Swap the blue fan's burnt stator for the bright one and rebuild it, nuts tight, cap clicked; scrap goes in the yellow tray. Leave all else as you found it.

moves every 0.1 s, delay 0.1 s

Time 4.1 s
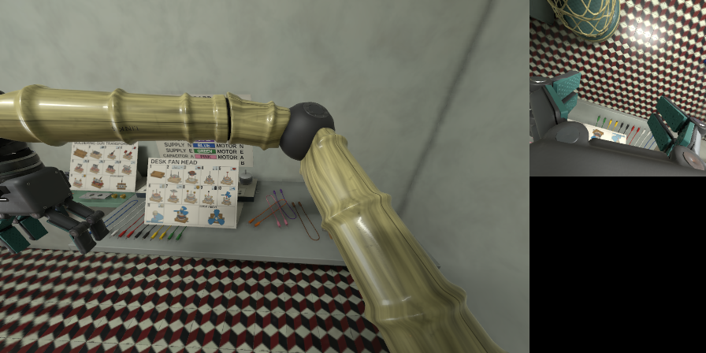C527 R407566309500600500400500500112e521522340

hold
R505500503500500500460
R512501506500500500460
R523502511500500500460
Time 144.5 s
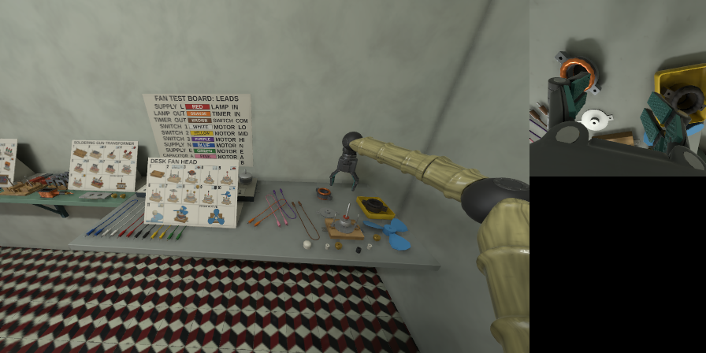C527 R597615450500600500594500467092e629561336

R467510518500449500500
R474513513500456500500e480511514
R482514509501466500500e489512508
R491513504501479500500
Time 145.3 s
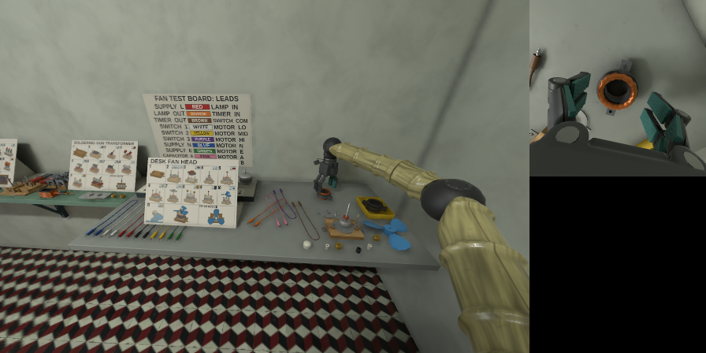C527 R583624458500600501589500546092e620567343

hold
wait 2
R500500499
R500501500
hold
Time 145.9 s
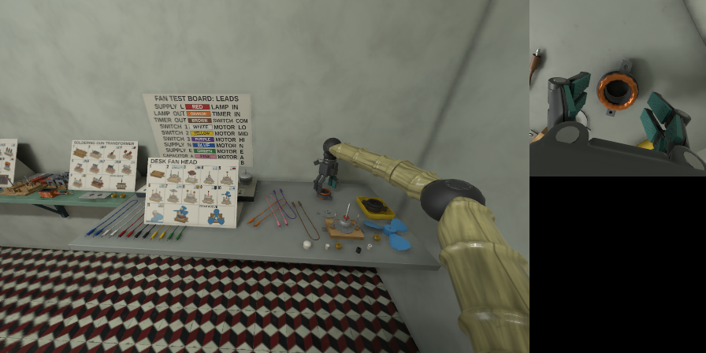C527 R583624458500600501589500546092e620567343

R500500500
hold
hold
R500503499
R500508498
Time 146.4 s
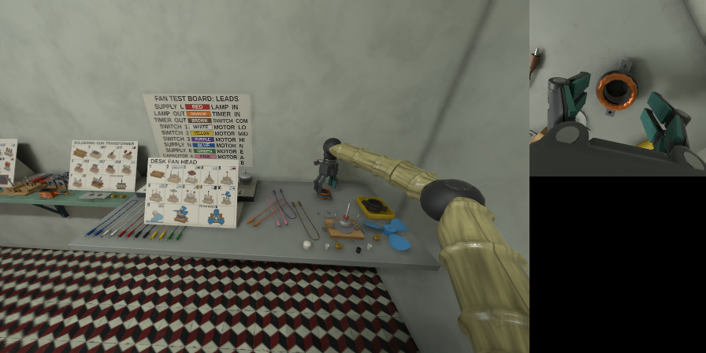C527 R583624458500600501589500546092e620567343

R500512499
R500514500
R499512500
R499507499
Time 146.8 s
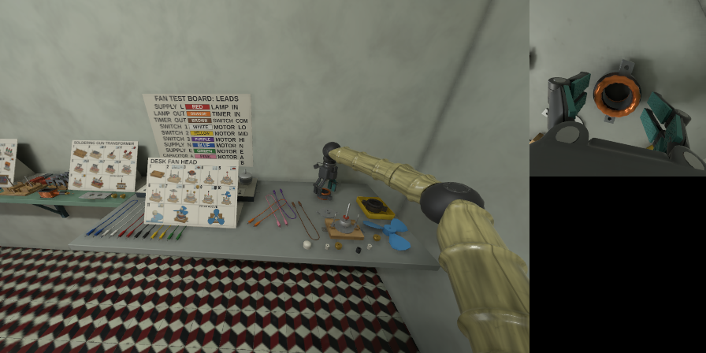C527 R583630457500600500589500546092e620569343

R500503499
hold
hold
R499499500500500500460
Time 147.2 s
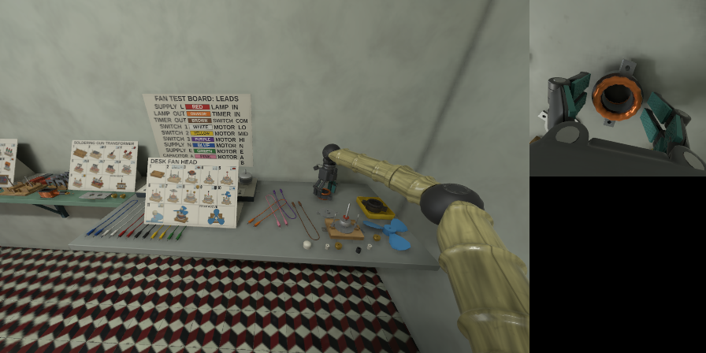C527 R583631457500600501589500546092e621570343

R499499500500500500460
R499499500500500500460
R500500500500500500460
R500500500500500499490
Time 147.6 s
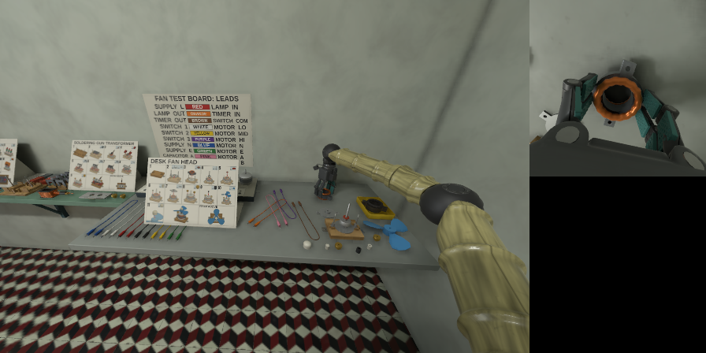C527 R583631457500600501589500546074e621570343

R500500500500500500490
R500500500500500500490
hold
hold
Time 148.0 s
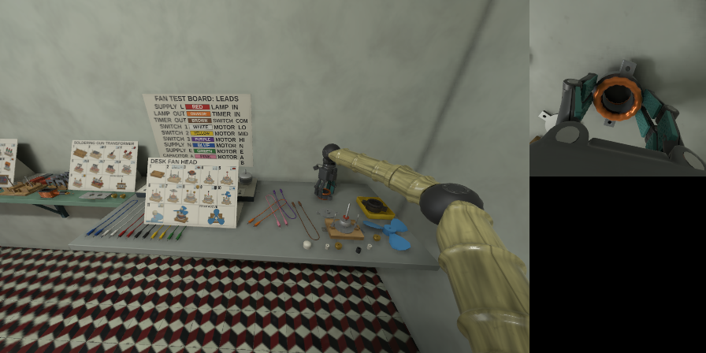C527 R583631457500600500589500546074e620570343

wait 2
R500496500
R500490499501501500500
R499479495501508500500
R499467489500518500500
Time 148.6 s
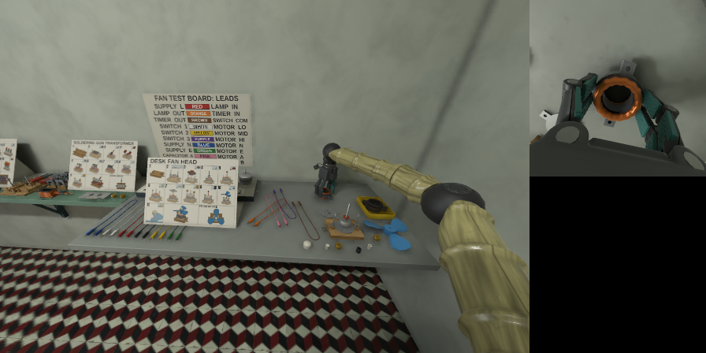C527 R583630457500600501590500544074e621570343

R499459478500528500500
R500458469500536500500
R501459461500539500500
R500462457499540501500e530483474
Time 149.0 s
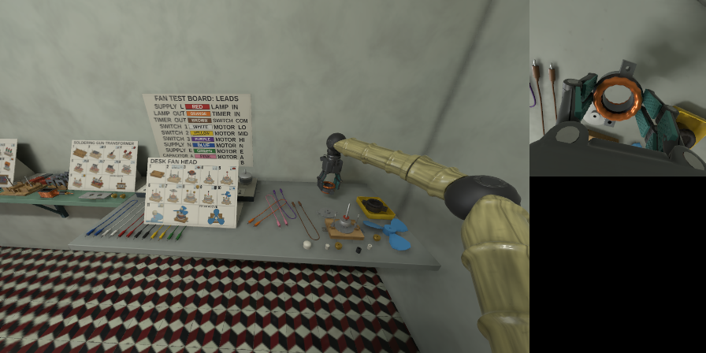C527 R584612444501600502600500494074e631559334

R500466455499540501500
R501469454499540501500
R501471452499540501500
R500472451499540500500
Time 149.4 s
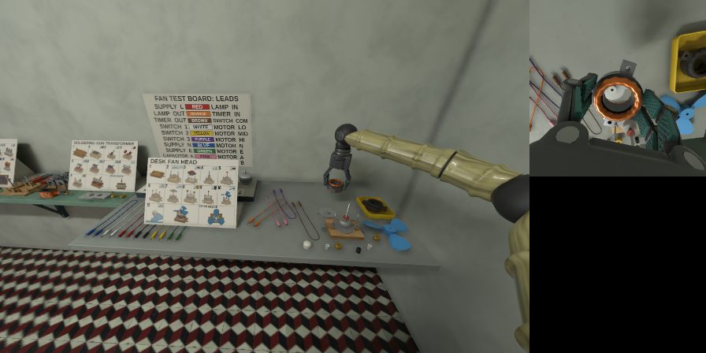C527 R584600425500600502579501438074e644552321

R500475450499540500500
R500478450499541500500e524492469
R500482451499541501500e523496470
R500488454499539501500e521497471
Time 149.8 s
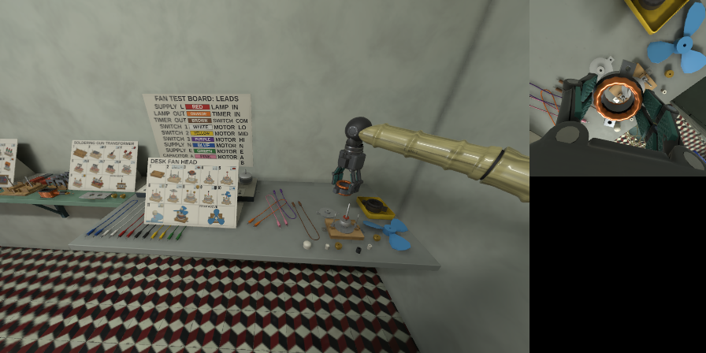C527 R584592406500600502537501407074e653549311

R500499463499531500500
R500509474499522500500
R499519487499512500500
R499524496
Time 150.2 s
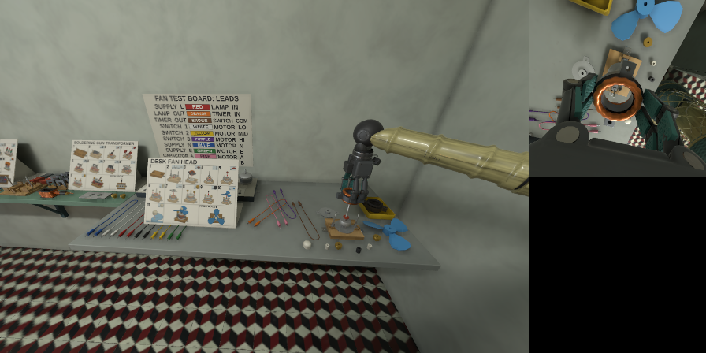C527 R585594392500600501496501400074e660549301

R499526500500501500500
R499525500
R500520499
R500514499e502509501
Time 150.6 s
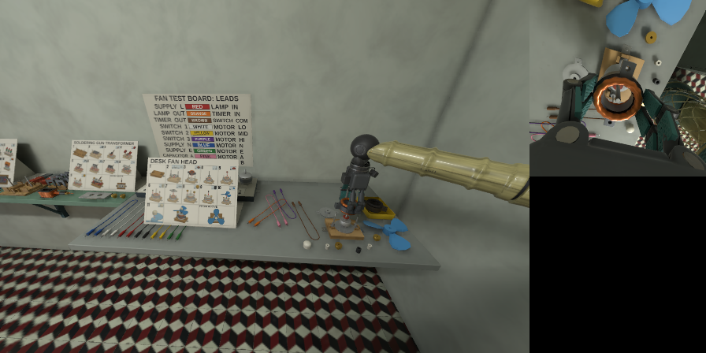C527 R585606392500600501494501400074e662553301

R499508500
R499504500
R499500499
hold
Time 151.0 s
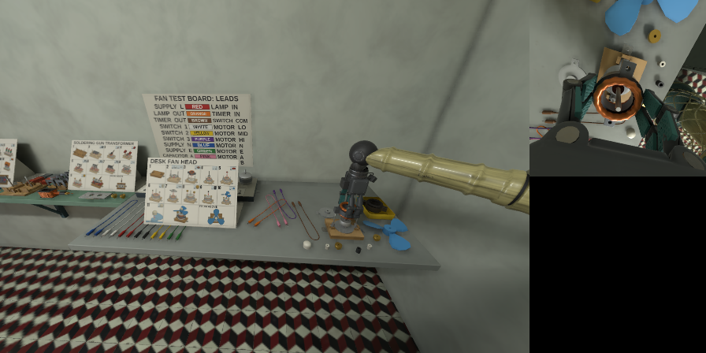C527 R585610392500600501494501400074e662555301

hold
R499498500
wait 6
R499499499
R499501499
R499503499
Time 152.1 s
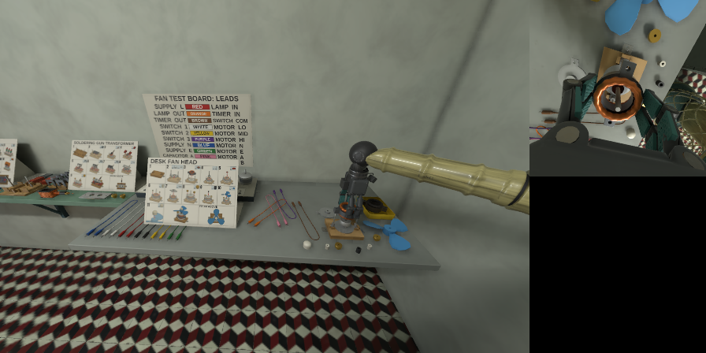C527 R585610392500600501494501400074e662555301

R499504500
R500504500
R500503500
R499503499
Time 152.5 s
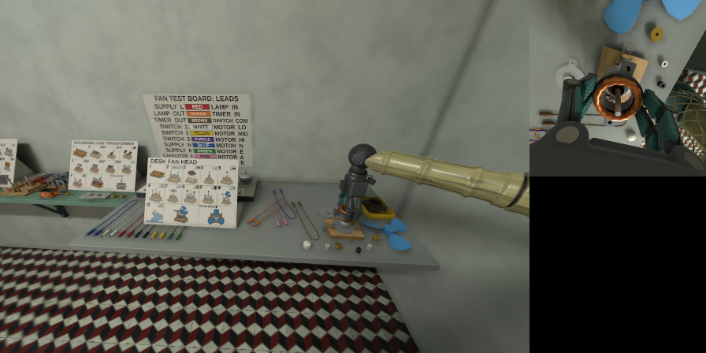C527 R585613392500600501494501400074e662556301

R499503499
R499504500
R500504500
R500503500
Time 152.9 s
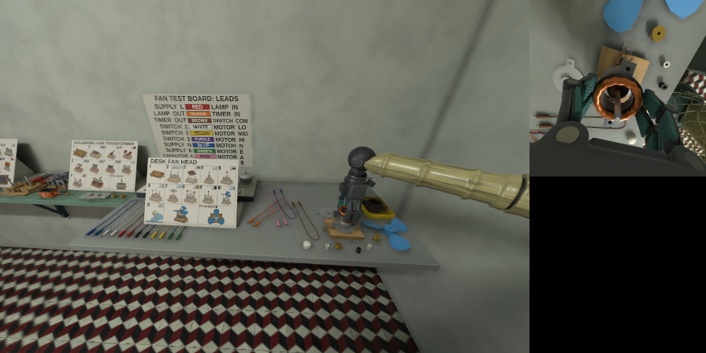C527 R585615392500600501494501400074e662557301

R499503499
R499503499
R499503499
R500503500
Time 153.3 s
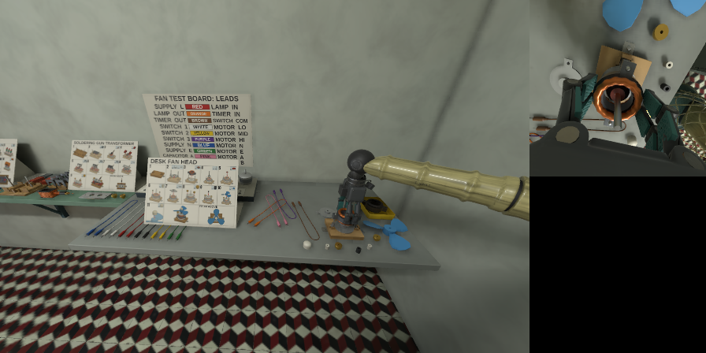C527 R585618392500600501494501400074e663557301

R500504500
R499504500
R499503499
R499503499
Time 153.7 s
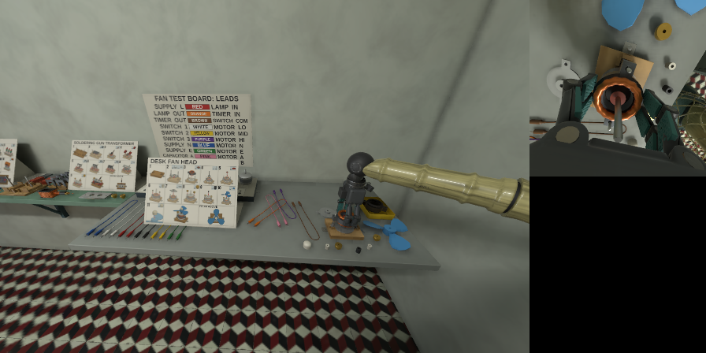C527 R585620392500600501494501400074e663558301

R499503499
R499503500
R499503500
R499504499
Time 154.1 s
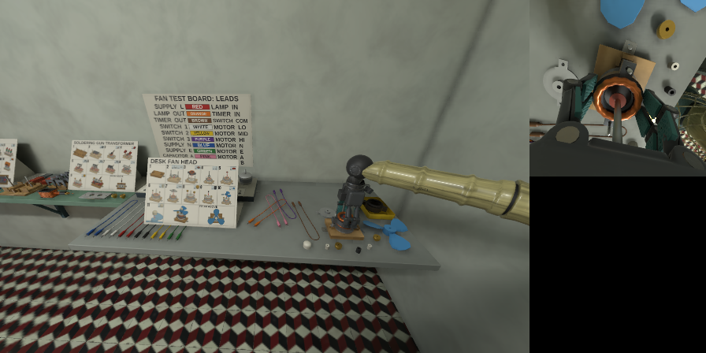C527 R585622392500600501494501400074e663559302

R500504499
R500502500
hold
hold
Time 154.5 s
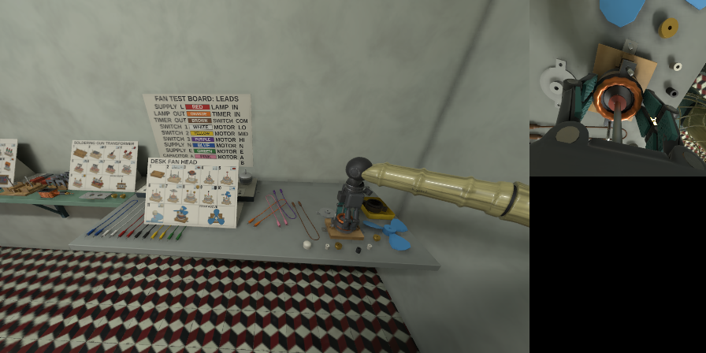C527 R585624392500600501494501400074e663559302

R500498500
hold
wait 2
R499500500500500500518
hold
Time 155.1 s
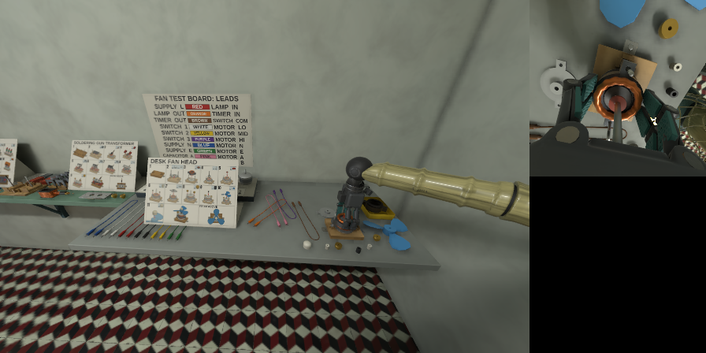C527 R585624392500600501494501400074e663559302

hold
hold
hold
R499497499
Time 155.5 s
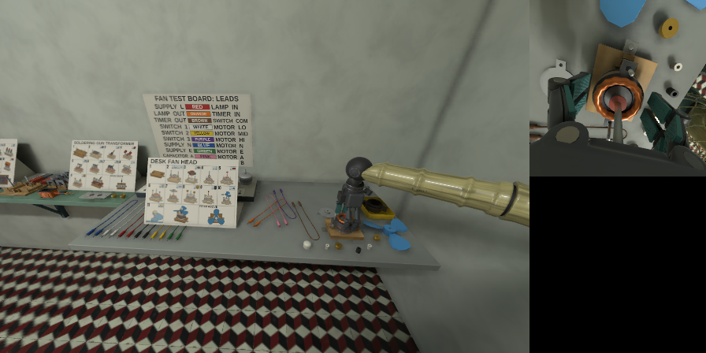C527 R585624392500600501494501400092e663559302

R499493499
R500485499
R500477500
R499472500
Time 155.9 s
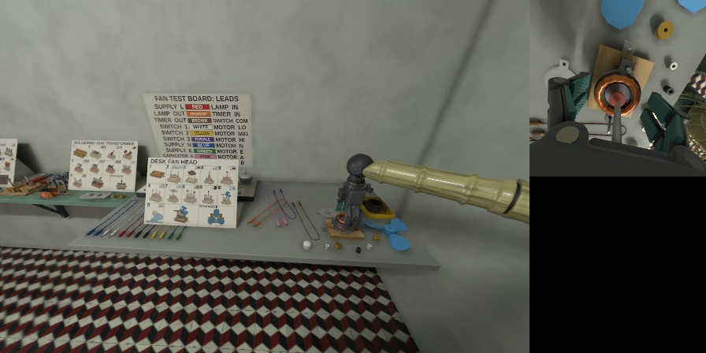C527 R585618392500600501494501400092e663557301

R499470500
R499470500
R499470500
R499471499e498493500
